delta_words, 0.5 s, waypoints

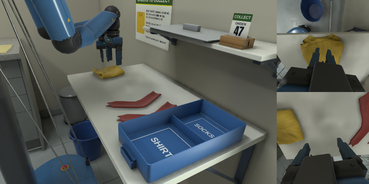R -123 290 966, 0 100 -1, 57 -1 -82, 89. L -210 359 1204, 3 100 -6, 96 -1 28, 24. Base. Camera 1257, 1 44 90, 100 -1 0

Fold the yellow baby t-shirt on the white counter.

L right 3 up 18 near 4 tipaway 2 cw 23 open 4 B500500500
